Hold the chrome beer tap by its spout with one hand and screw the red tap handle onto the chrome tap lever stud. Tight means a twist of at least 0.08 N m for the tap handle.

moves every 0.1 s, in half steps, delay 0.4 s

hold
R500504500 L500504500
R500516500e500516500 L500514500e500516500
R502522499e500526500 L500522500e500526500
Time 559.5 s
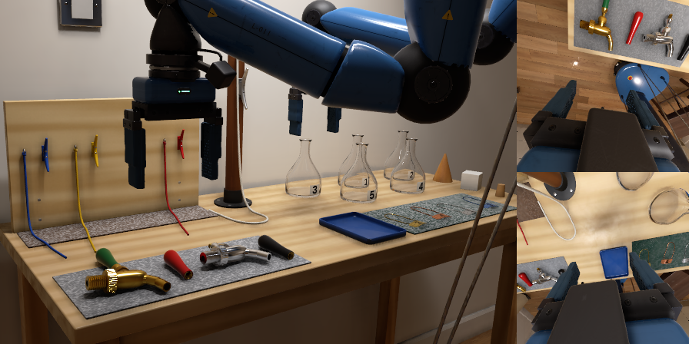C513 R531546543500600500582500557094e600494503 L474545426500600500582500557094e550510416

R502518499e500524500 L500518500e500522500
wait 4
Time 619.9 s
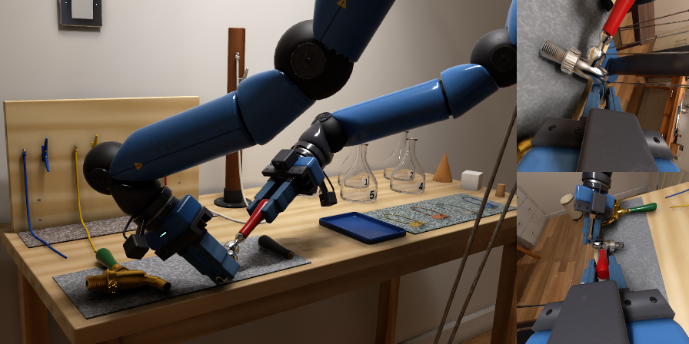C513 R502571473444552435436523573024e602503490 L492585444572569505562439450016e517505425

R500498500438558430500
R502498499438556430500
R500498500438556430500
R500498500437558428500
R500498500440558429500
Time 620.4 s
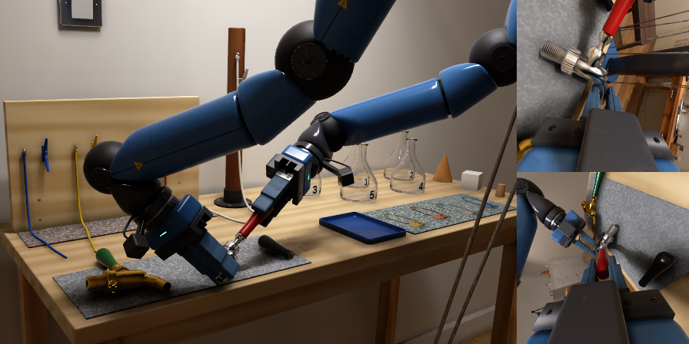C513 R502571473445553435514583555024e602503490 L492585444572569505562439450016e517505425

R500500500440556429500
R500500500438556430500
R500500500440558429500
R500500500440558429500
R502500499440556429500
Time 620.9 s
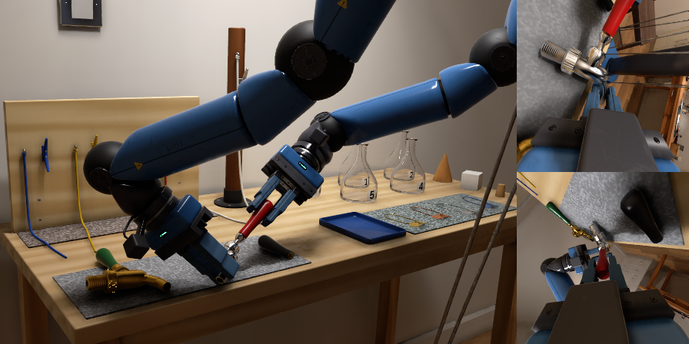C513 R502571472445552435579559482024e602503490 L492585444572569505562439450016e517505425

R502500499440556429500
R502500499440556429500
R502500499440556429500
R500500500440556429500
R500500500437556428500
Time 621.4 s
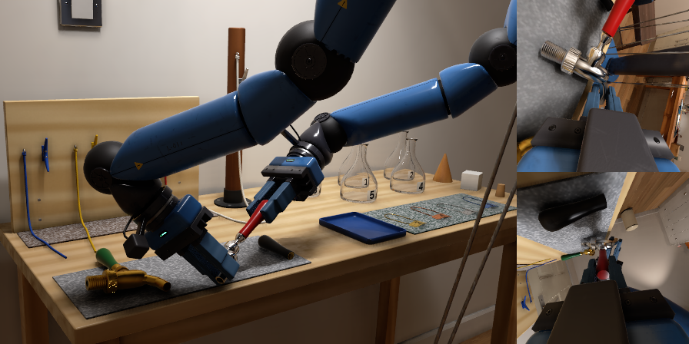C513 R502571472445552435564477427024e602503490 L492585444572569505562439450016e517505425

R500500500443552434500
R500498500466532460500
R502498499489512486500
hold
hold
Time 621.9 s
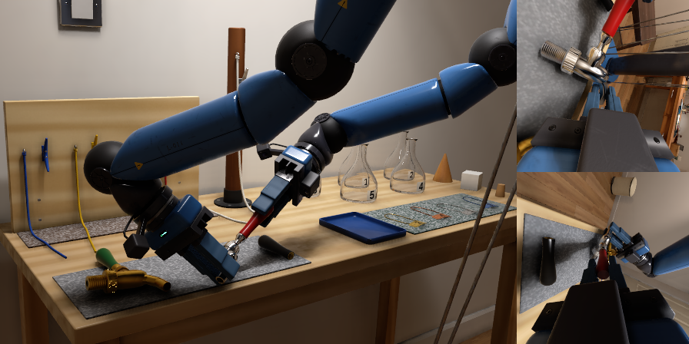C513 R502571473445552435487417445024e602502490 L492585444572569505562439450016e517505425

R500500500500500500517
hold
hold
hold
hold
hold
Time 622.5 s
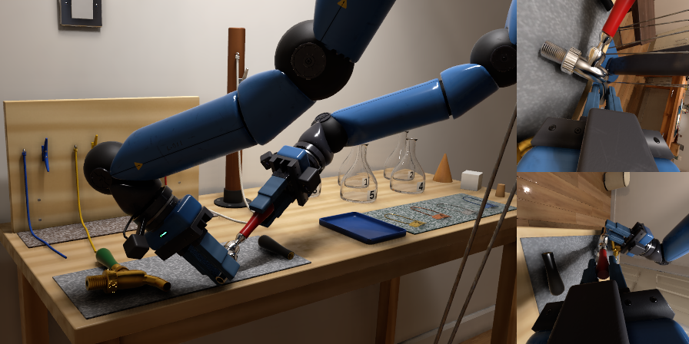C513 R502571472445552435472415456024e602503490 L492585444572569505562439450016e517505425

R500498500503496505500
R500498500525476529500
R502500499548454555500
R502500499558446568500
R500498500559444570500
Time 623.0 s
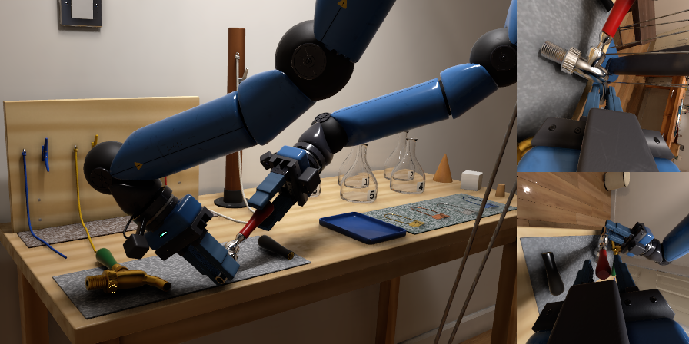C513 R502571472445552435472415455041e602503490 L492585444572569505562439450016e517505425

R500498500559444570500
R500500500559444570500
R503500501559444570500
R500498500559444570500
R500500500559446570500
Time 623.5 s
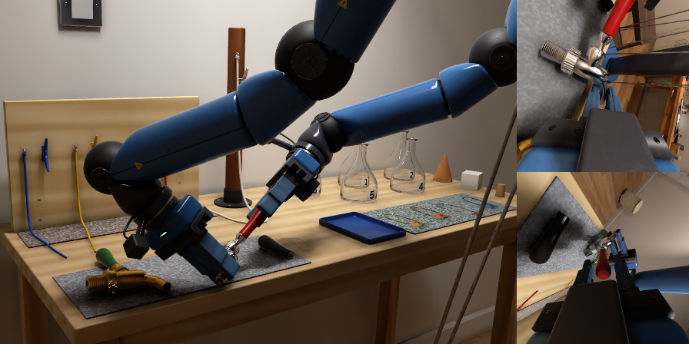C513 R502571472445552435541449424041e602503490 L492585444572569505562439450016e517505425

R500500500559446570500
R502500499559444570500
R502498499562444570500
R500498500560444571500
R500500500559444570500
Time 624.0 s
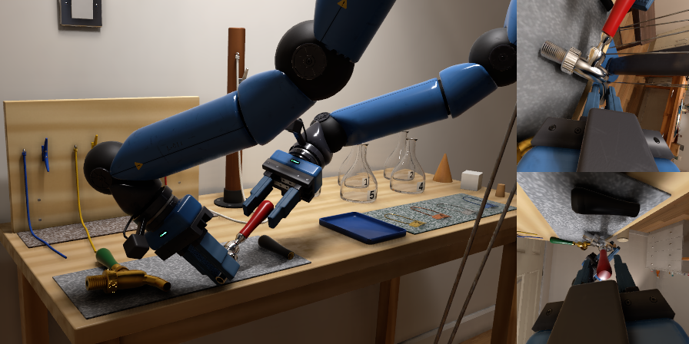C513 R502571472445552435583531454041e602503490 L492585444572569505562439450016e517505425

R500500500559444570500
R502500499561444569500
R500498500561444569500
R500498500559444570500
R501500502559444570500
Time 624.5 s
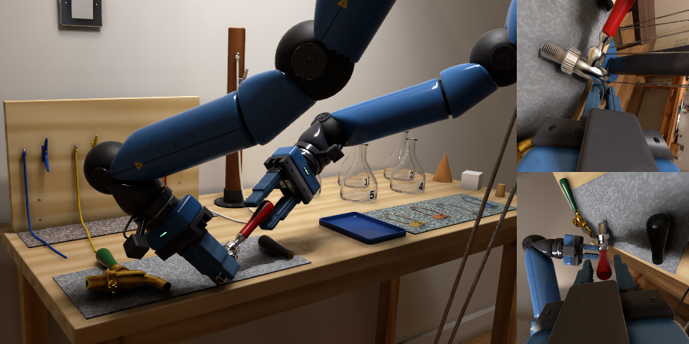C513 R502571472445552435546584528041e602503490 L492585444572569505562439450016e517505425

R501500502559446570500
R500498500559446570500
R502500499559444570500
R502500499559444570500
R500498500559444570500
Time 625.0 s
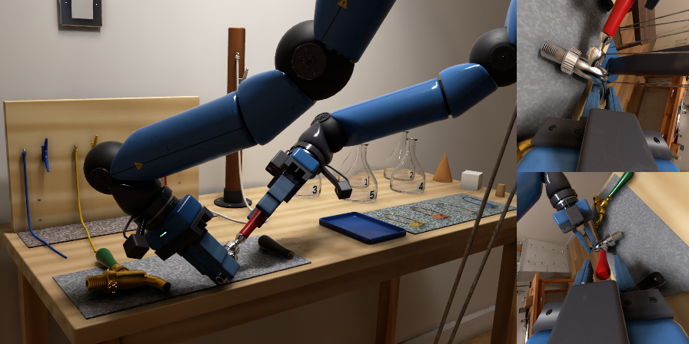C513 R502571473445552435465556575041e602503490 L492585444572569505562439450016e517505425

R500498500559444570500
R500500500556450564500
R502500499534468540500
R502500499511488514500
hold
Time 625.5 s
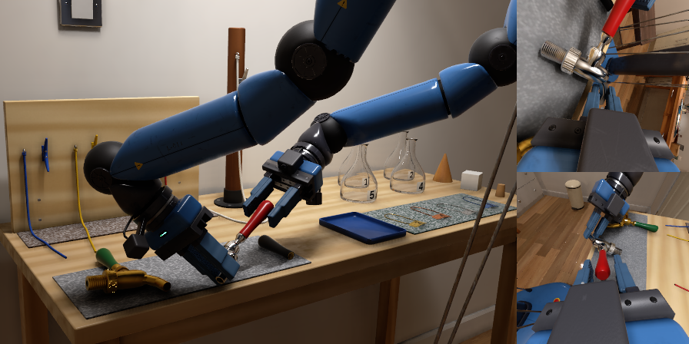C513 R502571472445552434417474550041e602503490 L492585444572569505562439450016e517505425

hold
R500498500500500500492
hold
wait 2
R502500499500502500492
hold
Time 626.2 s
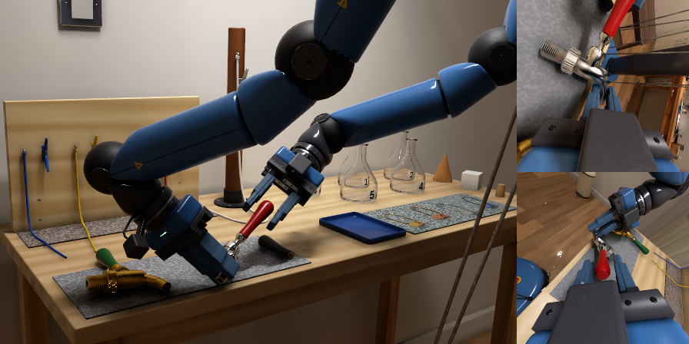C513 R502571472445552434420446525041e601502491 L492585444572569505562439450016e517505425

R500500500500500500492
hold
R500500500497504495500
R500500500475524471500
R500500500454544444500
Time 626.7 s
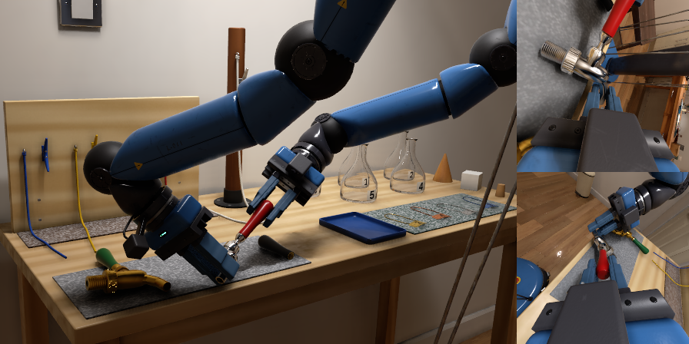C513 R502571472444552435420446526025e602503490 L492585444572569505562440450016e517505425

R500500500444552431500
R502500499441554430500
R502500499441554430500
R502500499440554429500
R499498498440554429500
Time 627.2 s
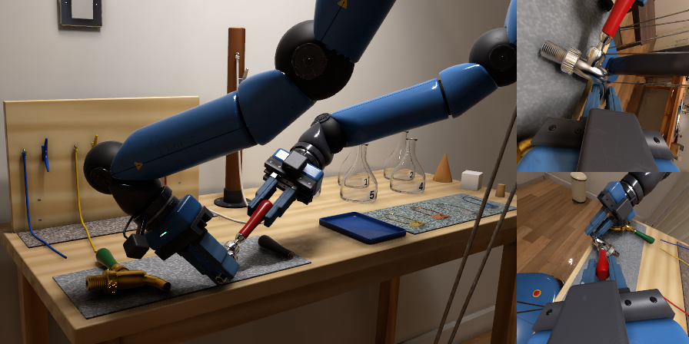C513 R502571473445552435417471548024e602503490 L492585444572569505562439450016e517505425

R499498498440554429500
R499498498440554429500
R502498499439554431500
R502498499439556431500
R500498500441556430500
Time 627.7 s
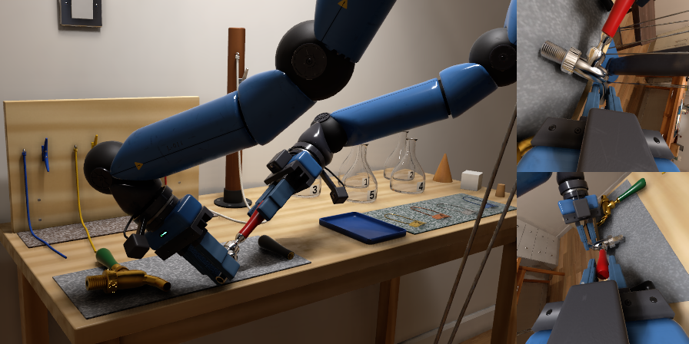C513 R502571473445552435462553575024e602503490 L492585444572569505562439450016e517505425

R500498500441554430500
R500498500439556431500
R500498500441556430500
R500498500441556430500
R500498500441556430500
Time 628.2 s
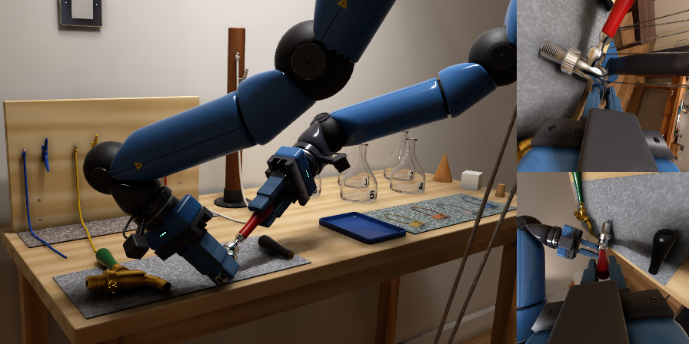C513 R502571472445552435544584531024e601502490 L492585444572569505562439450016e517505425

R500500500439556431500
R500500500439556431500
R500498500441556430500
R500498500441554430500
R500500500442554432500
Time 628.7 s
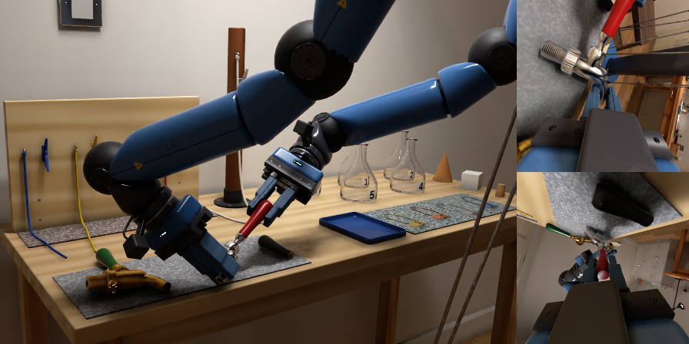C513 R502571472445552435584534457024e601502490 L492585444572569505562439450016e517505425

R500500500455542445500
R502500499468530463500
R500500500480520475500
R500500500488512484500
R500500500493506493500
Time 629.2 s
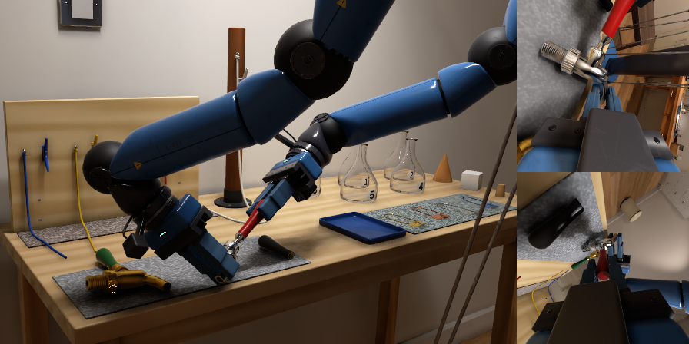C513 R501571472445551434545452425025e601502490 L492585444572569505562439450016e517505425

hold
R500500500499502498500
hold
hold
R500500500499500498526
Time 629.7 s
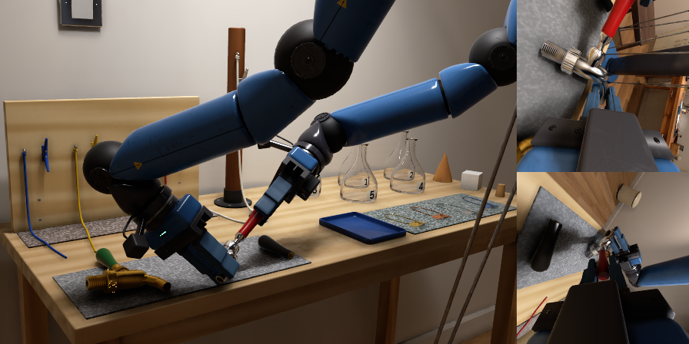C513 R502571472445552435521432429024e602503490 L492585444572569505562439450016e517505425

hold
hold
hold
R500500500
hold
R502498503
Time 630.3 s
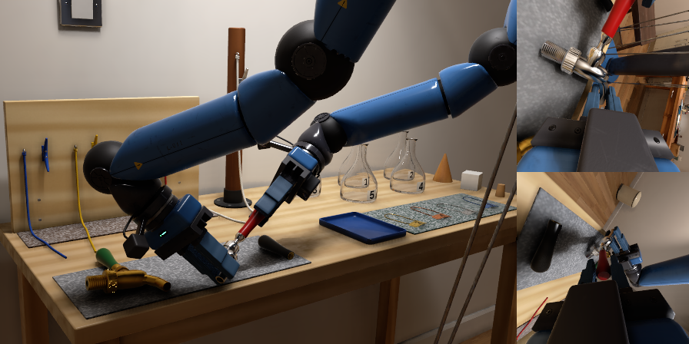C513 R502571472445552435520432429036e602502490 L492585444572569506562440450016e517505425

R513488513
R523478526
R536466539
R546458552 L503500501
R549456554 L507500503499494503500
R547456554 L512502504497486507500
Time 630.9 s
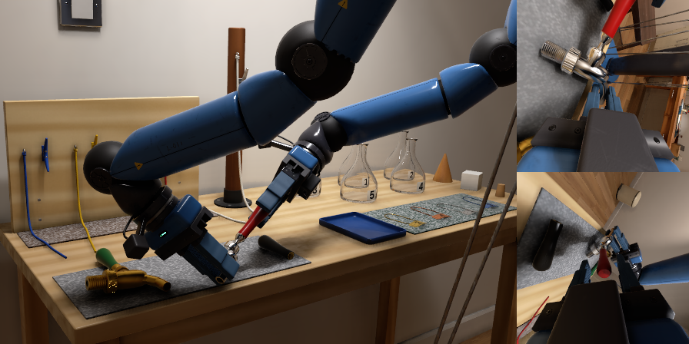C513 R503570474445552435519432429050e603503490 L492585444572569506562440450016e517505425

R540464546 L517502508496476509500
R531472535 L522502513496470509500
R522480524 L523502514496468509500
R514486515 L524502516495466510500
R507492507 L520502518495466510500
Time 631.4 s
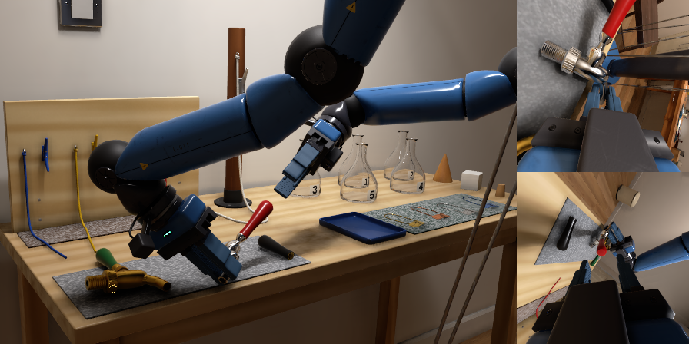C513 R514559487445552435519432429050e616509491 L493586445569571509566441454016e522507424

L519502519495468510500
L519502519495468510500
L518502522495468510500
L515502524495466510500
L512502523494466509500
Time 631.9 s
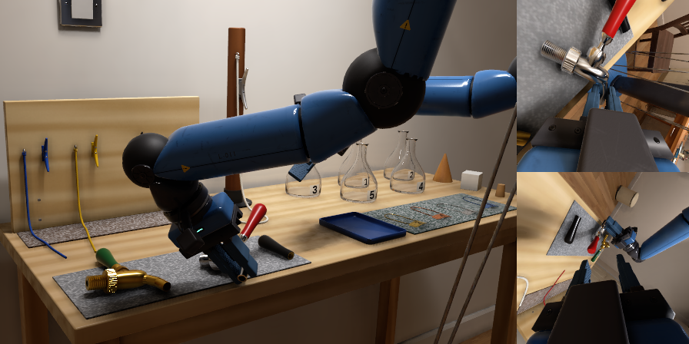C513 R520554493445552435519432430050e620510492 L499586449556579525583448480016e539513419

L512502523494468509500
L511502526491468508500
L508500525491468508500
L508500525493468507500
L506500525493468507500
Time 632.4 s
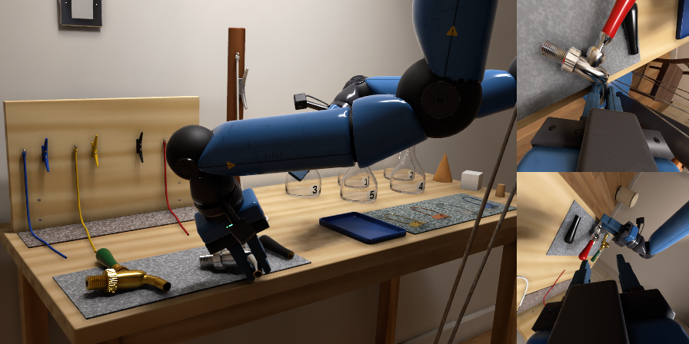C513 R519554493445552435520432430050e620510492 L503587455538586534589456511016e555514416

L504500526490468506500
L501500525488468507500
L500500526488468507500
L498502524487468506500
L496502524486468504500
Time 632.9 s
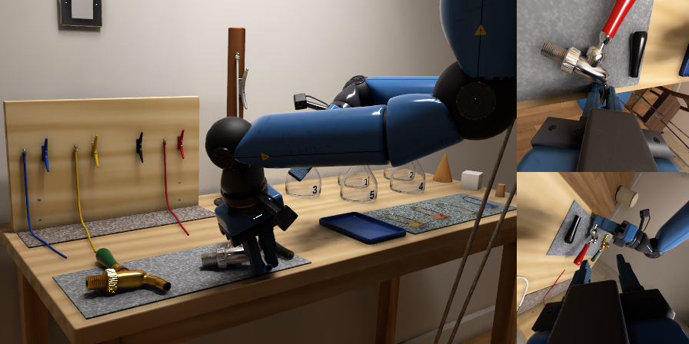C513 R519554494445552435519432430050e620510492 L505588462521591535583465543016e564514412

L493500523484470505500
L495502522483470503500
L495502519479474504500
L495502515476480503500
L495502508476486503500
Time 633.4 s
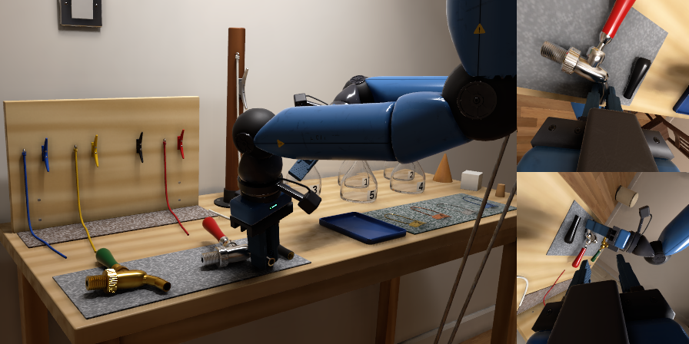C513 R519554493445552435520432430050e620510492 L505589469507596526567476571016e565514410

L498500501479494501500
L500498500488498500500
R502500499 L502500499496500500500
hold
hold
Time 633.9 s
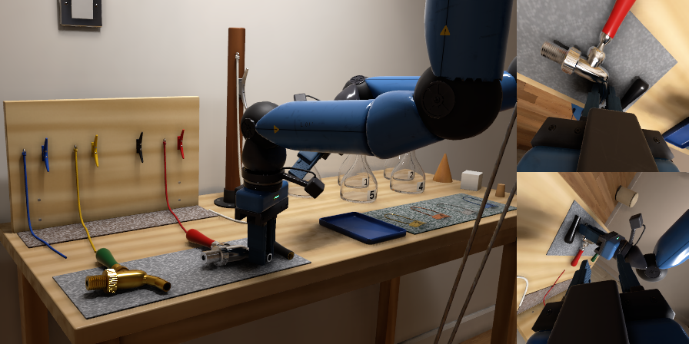C513 R519554494445552435519432430050e620510492 L504590474501600506549495587016e558514414

L500500500497500499515
hold
hold
hold
hold
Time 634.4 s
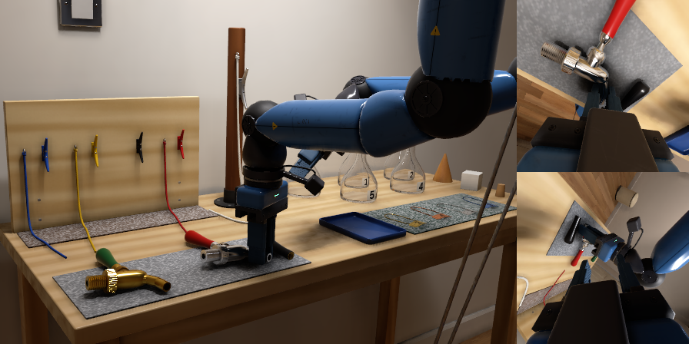C513 R520554493445552435520432430050e620510492 L503590474500600501549499587016e556514416

hold
L502496499
L502480499
L499458498
L498434497
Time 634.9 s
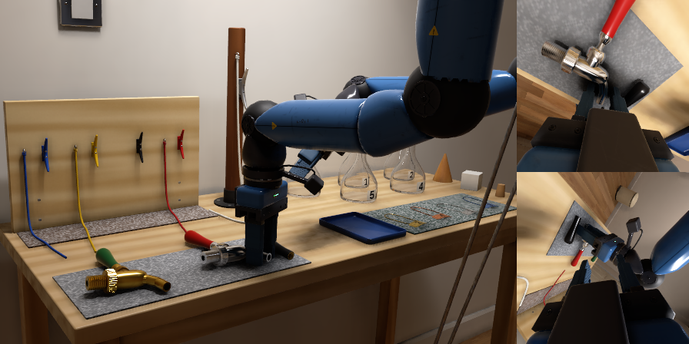C513 R520554493445552435520432430050e620510492 L503590474500600500549500587031e556514416

L497420490
L493418476
L487426463
L485442464
L489460474
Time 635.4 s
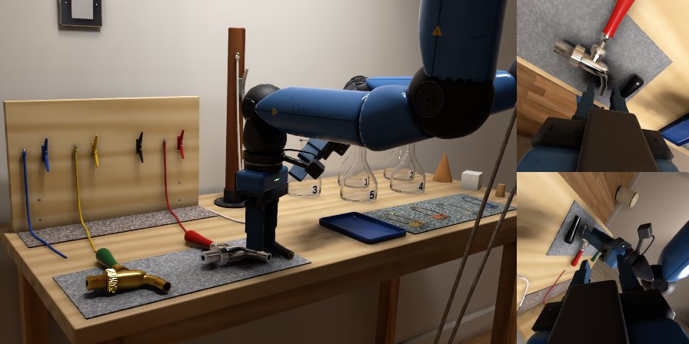C513 R520554493445552435520432430050e620510492 L503582473500600500549500587031e557514415

L495480484
hold
L500498500
hold
hold
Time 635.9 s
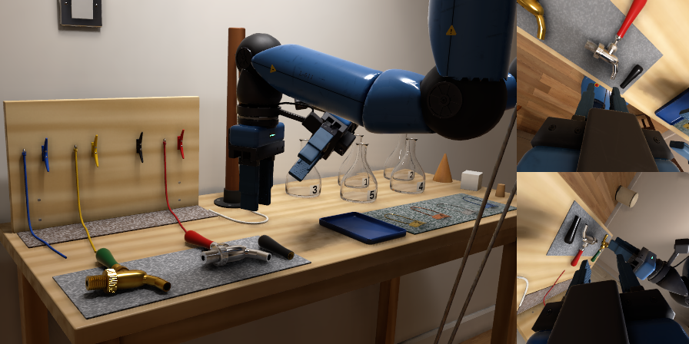C513 R520554493445552435520432430050e620510492 L500564466500600500549500587031e559514413

hold
hold
hold
hold
hold
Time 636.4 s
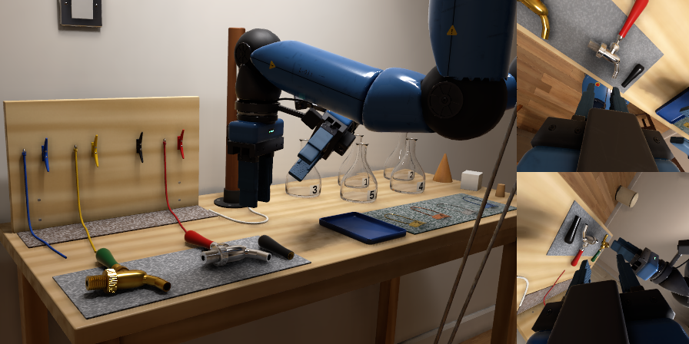C513 R520554493445552435520432430050e620510492 L500563465500600500549500587031e559514413

hold
hold
hold
hold
hold
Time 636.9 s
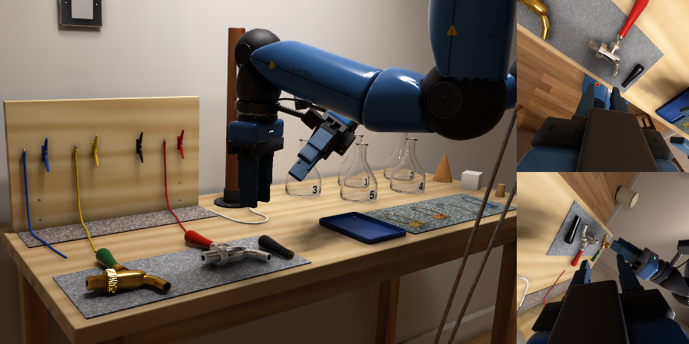C513 R520554493445552435520432430050e620510492 L500563465500600500549500587031e559514413

done
